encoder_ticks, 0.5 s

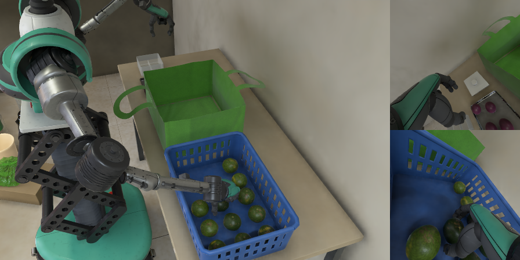R joints 39 71 -69 78 122 -31 -70, 442 -398 25, 0 -1 -100, 71 70 0, 65, tips 15 7 124, 24 87 125, 6 87 126, -10 40 66, -22 39 60. L joints 5 40 19 120 44 -89 5, 446 388 268, -1 0 -100, -100 1 1, 57, tips 15 -11 124, 24 -82 126, 6 -83 125, -10 -41 66, -21 -40 59. Torso joints 288. Base. Camera 146 -1065 990, 22 72 -66, 95 -30 0
2492,2852,1260,2938,3434,1690,1255,65,15,7,124,24,87,125,6,87,126,-10,40,66,-22,39,60,2107,2508,2269,3410,2552,1037,2110,57,15,-11,124,24,-82,126,6,-83,125,-10,-41,66,-21,-40,59,288,0,0,2048

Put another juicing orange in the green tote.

2493,2854,1259,2940,3432,1691,1258,35,15,19,124,24,76,125,6,76,125,-10,40,66,-21,39,60,2106,2508,2269,3410,2552,1037,2110,57,15,-11,124,24,-82,126,6,-83,125,-10,-41,66,-21,-40,59,288,0,0,2048
